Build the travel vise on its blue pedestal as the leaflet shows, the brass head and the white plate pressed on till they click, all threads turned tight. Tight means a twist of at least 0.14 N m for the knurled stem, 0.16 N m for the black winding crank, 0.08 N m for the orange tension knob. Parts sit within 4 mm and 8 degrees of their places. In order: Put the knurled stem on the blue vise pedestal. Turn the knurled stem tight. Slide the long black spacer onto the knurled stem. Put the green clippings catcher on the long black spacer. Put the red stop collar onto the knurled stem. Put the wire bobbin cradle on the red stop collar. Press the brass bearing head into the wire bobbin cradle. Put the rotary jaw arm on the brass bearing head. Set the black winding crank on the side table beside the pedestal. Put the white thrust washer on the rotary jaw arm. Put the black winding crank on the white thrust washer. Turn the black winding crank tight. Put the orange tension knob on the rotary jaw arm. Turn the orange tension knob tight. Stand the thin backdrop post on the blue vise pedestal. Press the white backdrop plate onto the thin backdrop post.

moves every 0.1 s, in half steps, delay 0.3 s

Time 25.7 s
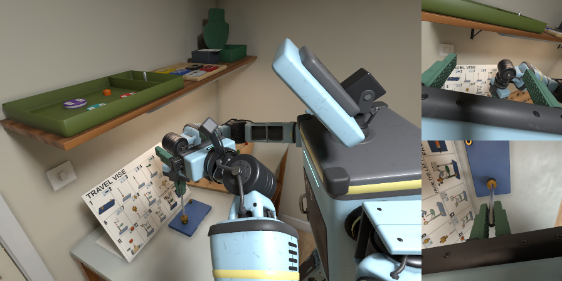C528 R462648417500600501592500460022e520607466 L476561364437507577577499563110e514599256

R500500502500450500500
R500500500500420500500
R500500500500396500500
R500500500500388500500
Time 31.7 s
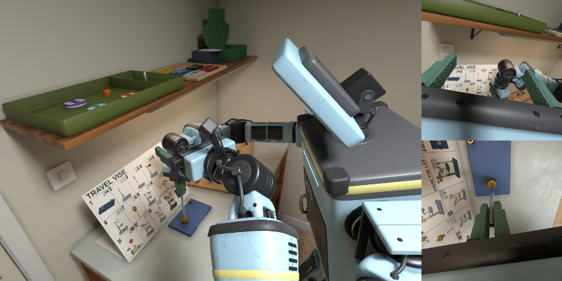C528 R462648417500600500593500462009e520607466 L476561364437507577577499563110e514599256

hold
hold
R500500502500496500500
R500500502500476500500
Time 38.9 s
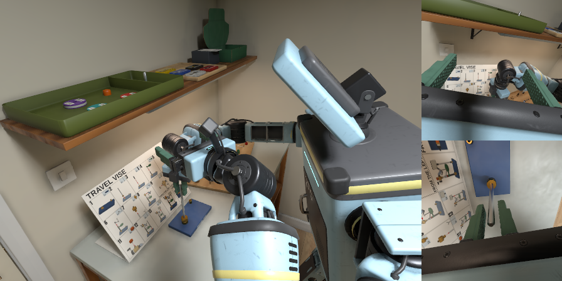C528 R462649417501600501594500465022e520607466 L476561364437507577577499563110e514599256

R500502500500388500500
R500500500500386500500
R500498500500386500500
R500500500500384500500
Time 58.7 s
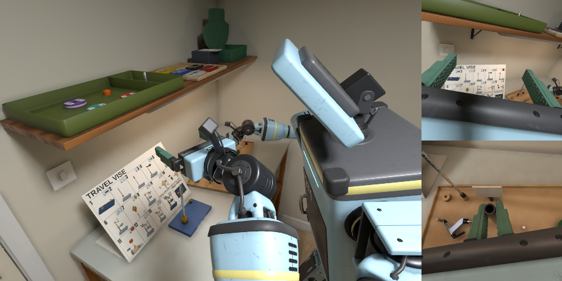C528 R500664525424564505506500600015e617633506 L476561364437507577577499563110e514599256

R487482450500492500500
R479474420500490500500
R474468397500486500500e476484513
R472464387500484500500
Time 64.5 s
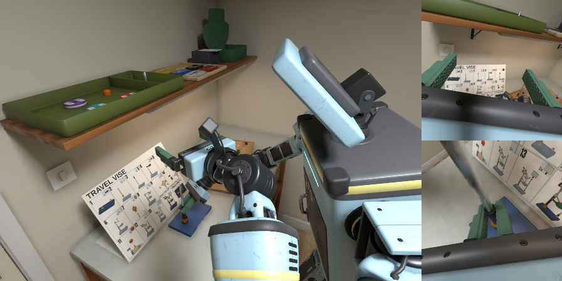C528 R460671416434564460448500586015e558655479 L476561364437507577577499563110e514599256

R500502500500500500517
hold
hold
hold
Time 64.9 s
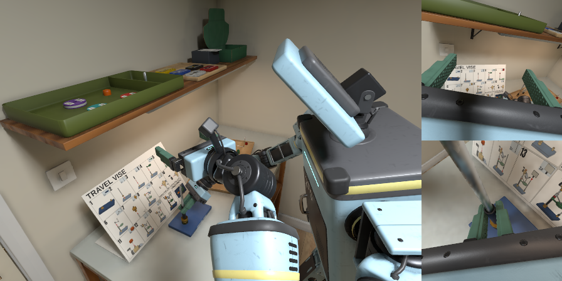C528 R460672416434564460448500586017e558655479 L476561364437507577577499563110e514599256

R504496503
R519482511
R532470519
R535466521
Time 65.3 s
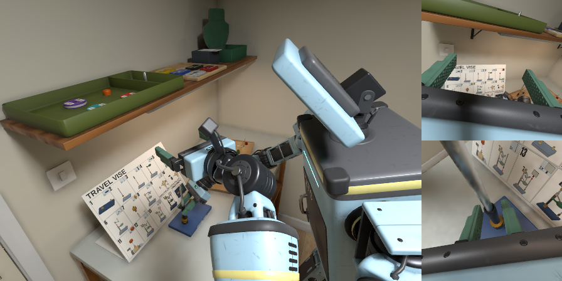C528 R460672416434564460448500586032e559655480 L476561364437507577577499563110e514599256

R532470519
R519482511
hold
hold
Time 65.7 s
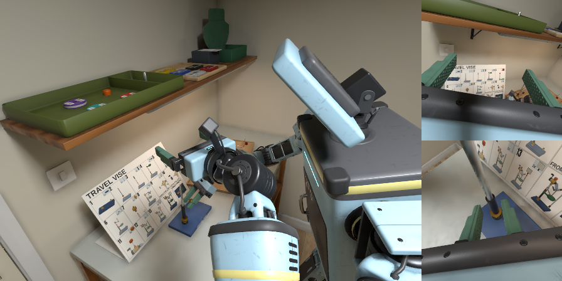C528 R467665420434563460448500586032e563653486 L476561364437507577578499563110e514599256

hold
hold
Re494482515
Re487460533
R500500500e484450538
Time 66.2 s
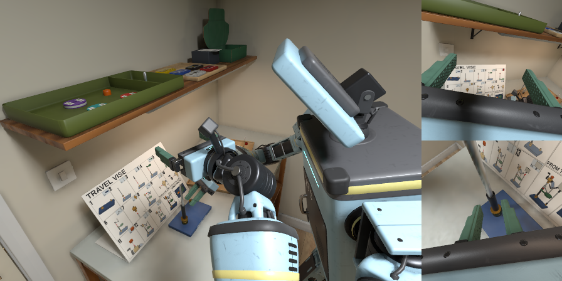C528 R468664420434564460448500586032e563652486 L476561364437507577577499563110e514599256

Re485448534
Re486448530
Re484448526
Re485450522
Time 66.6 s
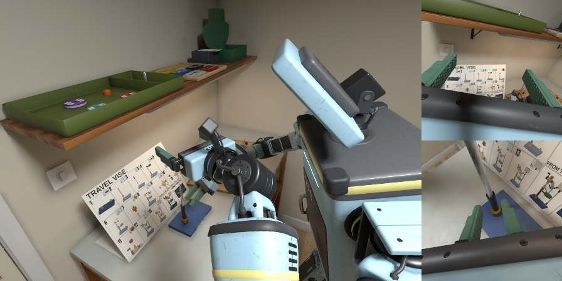C528 R468664420434564461449499586032e560643493 L476561364437507577577499563110e514599256

Re485452520
R500500500e483452518
R502502500498498498500e484452514
Re486452512
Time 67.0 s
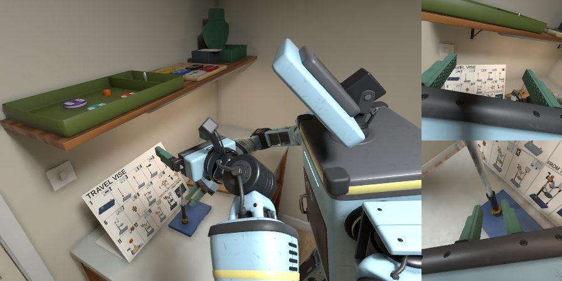C528 R467664420433563461449499586032e557632499 L476561364437507577577499563110e514599256

Re485454508
Re483456506
R500500500e483454504
Re486462502
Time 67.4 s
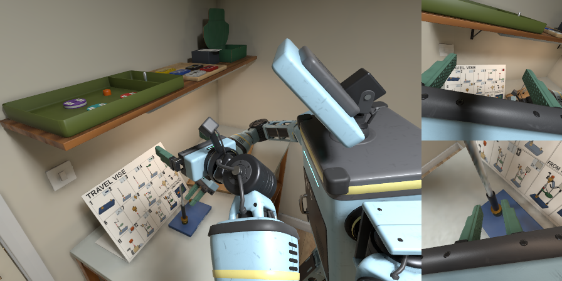C528 R468664420434563460448500585032e554621501 L476561364437507577577499563110e514599256

hold
hold
hold
hold
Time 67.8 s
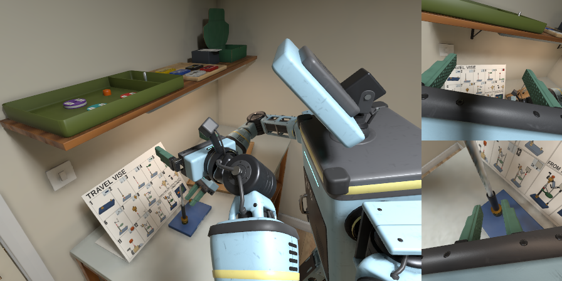C528 R468664420434563460448500585032e551614502 L476561364437507577577499563110e514599256

hold
R492486527498514498503
R484470556497528495500
R476454583495540493500e519474519
R471444603493550491500e519466519
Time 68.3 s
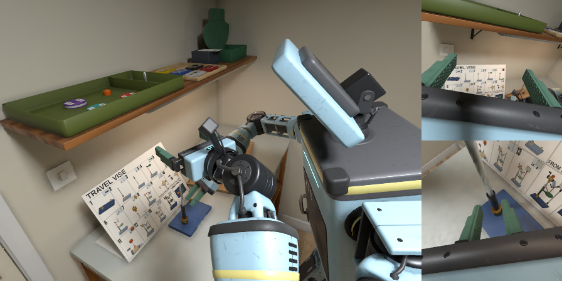C528 R467663423433564462452501588035e552614503 L476561364437507577577499563110e514599256

R468436613494554489500e518466515
R469438615494556489500e512468512
R475442618494558489500e507470509
R481446618494558489500e505474507
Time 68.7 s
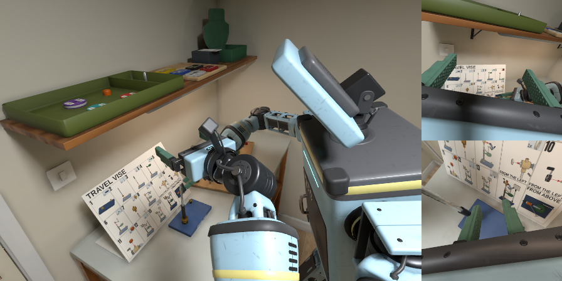C528 R461651444427567484485508599035e556608506 L476561364437507577578499563110e514599256

R489446620493560491500e505476505
R499456619493562493500e504478503
R509466619493562493500
R517472618493562493500
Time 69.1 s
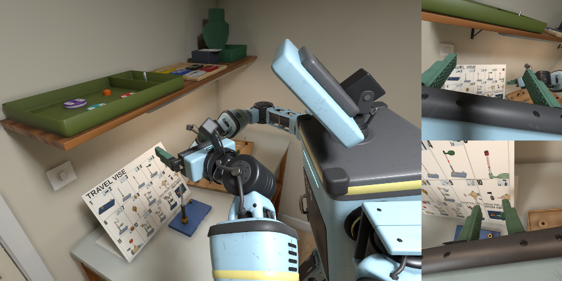C528 R457639470432572511530513595035e558602508 L476560364437506577577499563110e514599256

R528482613491564493500
R537488610491564493500
R545496608493562493500
R552504604493562495500e513490506
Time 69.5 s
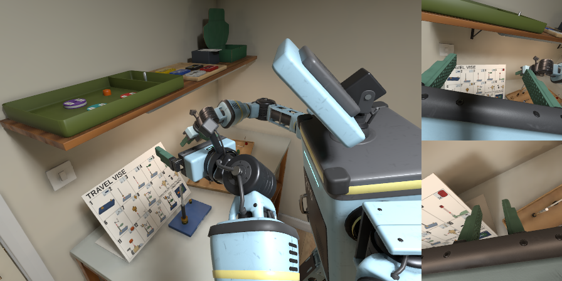C528 R461633496447577536570516569035e560599509 L476561364437507577577499563110e514599256

R558514599493564495500
R564520592495562493500
R571534583495562491500
R574540575495562493500
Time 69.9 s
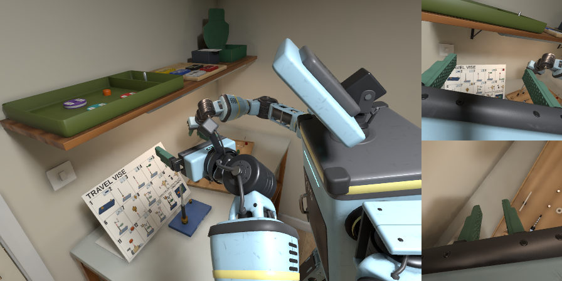C528 R473633519472582550595516527035e562597510 L476560364437506577577499563110e514598256

R579552570497562493500
R584560565497562493500
R589570555497562492500
R590576547497560492500
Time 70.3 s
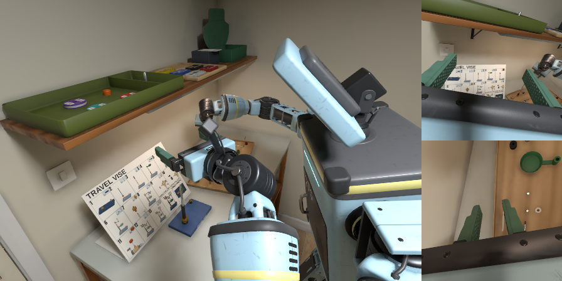C528 R489642536502585553597511480035e565600511 L476561364437507577577499563110e514599256

R591580541497560492500
R589580539499558492500
R586578535499556492500
R578572531499550492500
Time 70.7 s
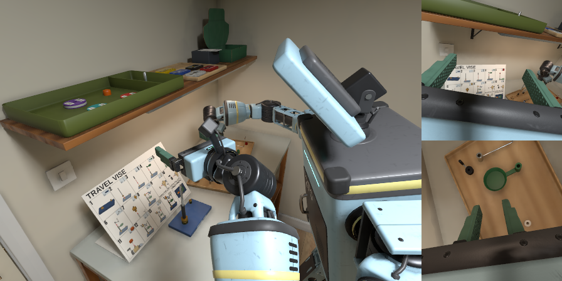C528 R509659547530585544578504437035e569605512 L476561364437507577577499563110e514599256

R559556523499538494500
R540540516499528496500
R521520507
R506506503500504500500
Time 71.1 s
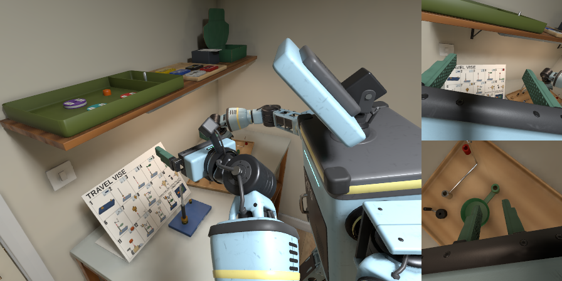C528 R526674553549582528550500413035e570610512 L476561364437507577577499563110e514599256

R500498500
hold
R502502500
R511518506
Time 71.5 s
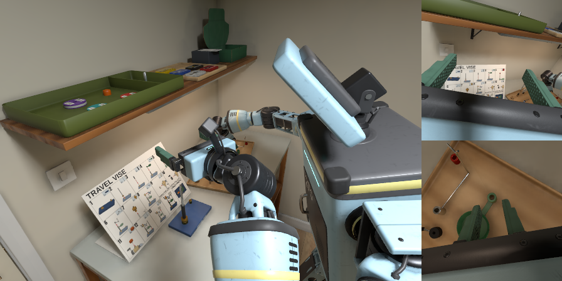C528 R529677554551582525544500410035e569611511 L476561364437507577577499563110e514599256

R523532511
R524536514
R523532511
R519530509
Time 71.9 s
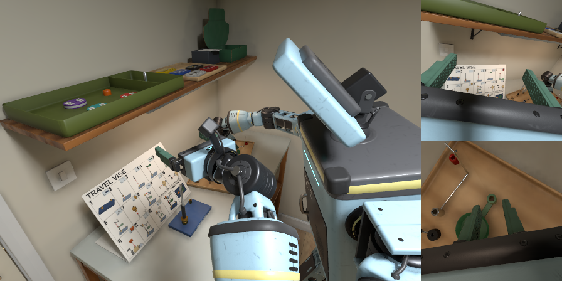C528 R531680555551582525544500410035e571613512 L476561364437507577577499563110e514599256

R515526508502498500500
R510516503
R504504501500500500500
R500500500e496494501
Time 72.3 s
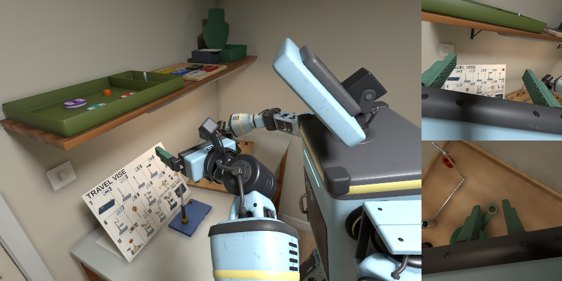C528 R536687558551582525544500410035e572615512 L476561364437507577577499563110e514599256

hold
hold
R500500500500500500466
hold
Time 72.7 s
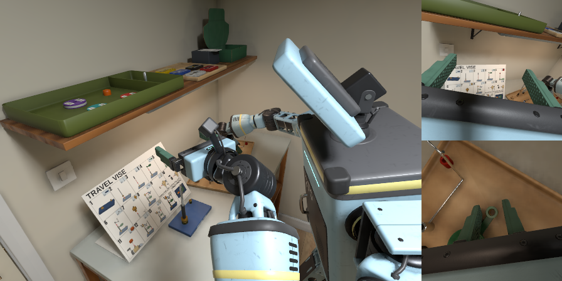C528 R536688558551582525544500410035e572614512 L476561364437507577577499563110e514599256

hold
hold
hold
hold
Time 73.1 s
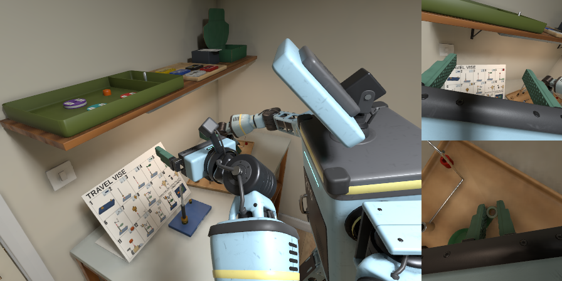C528 R536688558551582525544500410018e572614512 L476561364437507577577499563110e514599256

R500482500
R500462500
R500458500
R500466500
R500480500
hold
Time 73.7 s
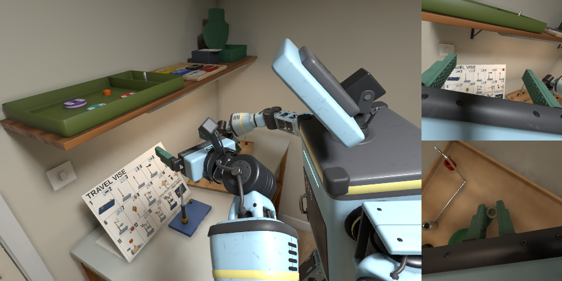C528 R536682558551582526544500410018e574611513 L476561364437507577577499563110e514599256

hold
R500500500
R498500500498498500500
R493498495493486503500
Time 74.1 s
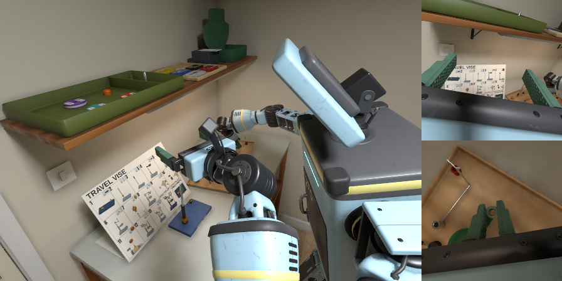C528 R536679558551582525544500410018e575610514 L476561364437507577577499563110e514599256

R483496490485472506500
R478494485479460507500
R473494480475452508500
R469494477470448510500
R469494477470446510500
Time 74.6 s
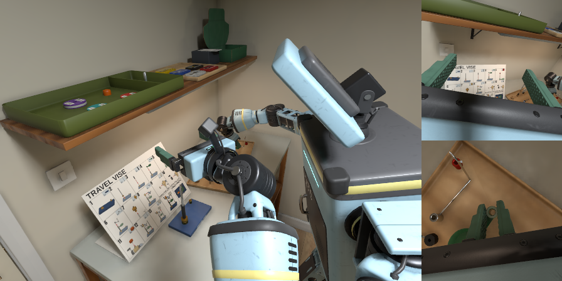C528 R534678556545585526557494418018e578609515 L476561364437507577577499563110e514599256

R469494477470446510500
R469494477470448510500
R469492475472448510500
R469492473472446510500
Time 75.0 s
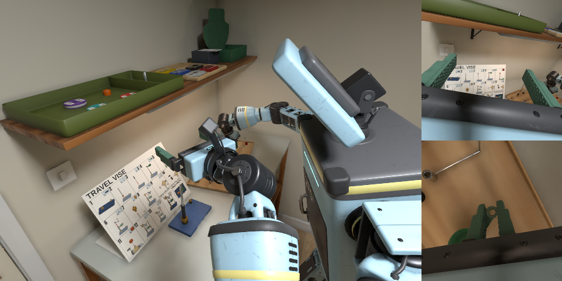C528 R527677551529593521585485450018e582606516 L476561364437507577577499563110e514599256

R470490471472446512500
R468488467472446512500
R465484463472446512500
R464480456474446512500
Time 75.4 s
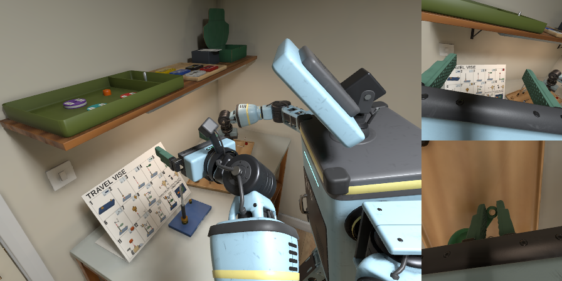C528 R520675546515598509599485491018e583606516 L476561364437507577577499563110e514599256

R463476450476446513500
R460472444476444513500
R456466437478444513500
R451462430480444515500e475494494
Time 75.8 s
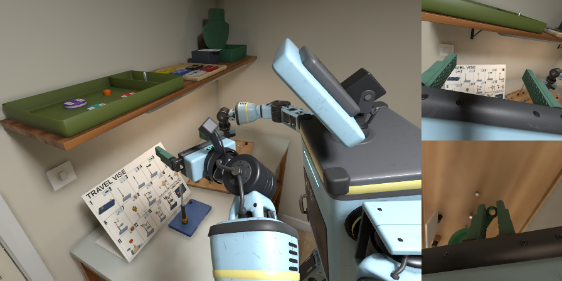C528 R513672537506600493594497534018e581606516 L476561364437507577577499563110e514599256

R449456422481444518500
R445450415483444520500
R447448407485448520500
R445446403487452520500
